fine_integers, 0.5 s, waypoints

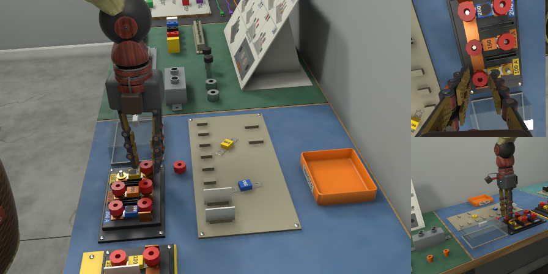R 459 141 62, -1 0 -100, -100 -9 1, 31. Camera 696 -511 583, -15 81 -57, 99 15 -4
45940,14100,6200,23140,-21195,-72,3137

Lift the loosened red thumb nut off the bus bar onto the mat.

45895,14054,6059,12310,-28876,-35,3140
